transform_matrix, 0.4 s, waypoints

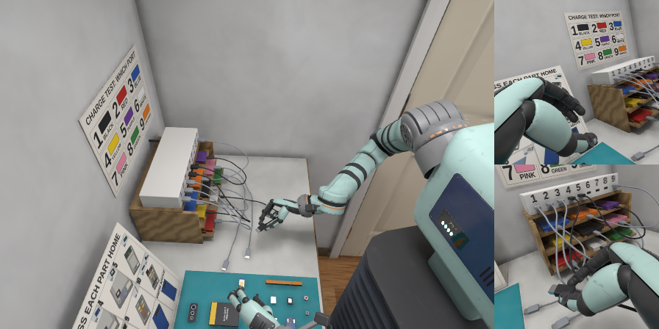R 360 -291 124, 73 37 -57, 45 -89 -1, 4, tips 13 27 104, 13 50 106, 6 38 54. L 453 -66 208, 2 -72 -69, -78 42 -47, 26, tips 13 -20 104, 18 -58 105, 4 -58 105. Base. Camera 509 192 875, -14 -69 -71, -98 19 0
right matrix: 0.509 0.449 0.735 0.360 0.249 -0.894 0.374 -0.291 0.824 -0.007 -0.566 0.124; gripper: 0.004; thumb: 0.013 0.027 0.104; index: 0.013 0.050 0.106; middle: 0.006 0.038 0.054
left matrix: -0.630 -0.776 0.025 0.453 -0.550 0.423 -0.720 -0.066 0.549 -0.468 -0.693 0.208; gripper: 0.026; thumb: 0.013 -0.020 0.104; index: 0.018 -0.058 0.105; middle: 0.004 -0.058 0.105
base: 0.000 0.000 0.000

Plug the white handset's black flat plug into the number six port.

right matrix: 0.574 0.208 0.792 0.352 0.117 -0.978 0.173 -0.345 0.810 -0.007 -0.586 0.163; gripper: 0.000; thumb: 0.014 0.034 0.102; index: 0.014 0.042 0.103
left matrix: -0.630 -0.776 0.025 0.453 -0.550 0.423 -0.720 -0.066 0.548 -0.468 -0.693 0.208; index: 0.018 -0.059 0.105
